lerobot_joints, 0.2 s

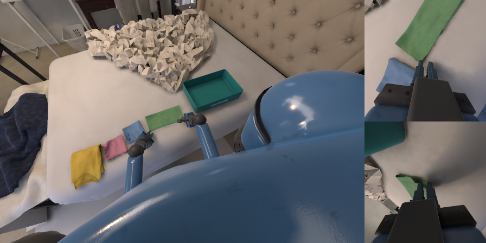R joints 11 -15 113 14 -63 83, 471 -241 33, 60 11 -79, -80 14 -58, 12. L joints -22 -12 105 10 -47 -59, 477 21 30, 61 -39 -68, -79 -34 -51, 12. Torso joints 585. Base. Camera 88 -29 809, 42 -22 -88, -45 -89 0
{"right_j1.pos": 10.8, "right_j2.pos": -14.8, "right_j3.pos": 112.5, "right_j4.pos": 14.0, "right_j5.pos": -62.8, "right_j6.pos": 82.7, "right_grip.pos": 13, "left_j1.pos": -22.3, "left_j2.pos": -11.8, "left_j3.pos": 104.9, "left_j4.pos": 10.4, "left_j5.pos": -47.3, "left_j6.pos": -58.7, "left_grip.pos": 13, "t1.pos": 585.3, "forward.pos": 0.0, "left.pos": 0.0, "turn_left.pos": 0.0}

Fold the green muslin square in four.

{"right_j1.pos": 11.2, "right_j2.pos": -16.2, "right_j3.pos": 114.5, "right_j4.pos": 14.2, "right_j5.pos": -63.6, "right_j6.pos": 82.5, "right_grip.pos": 18, "left_j1.pos": -22.8, "left_j2.pos": -13.2, "left_j3.pos": 107.1, "left_j4.pos": 9.8, "left_j5.pos": -47.9, "left_j6.pos": -57.9, "left_grip.pos": 17, "t1.pos": 585.3, "forward.pos": 0.0, "left.pos": -0.1, "turn_left.pos": 0.0}
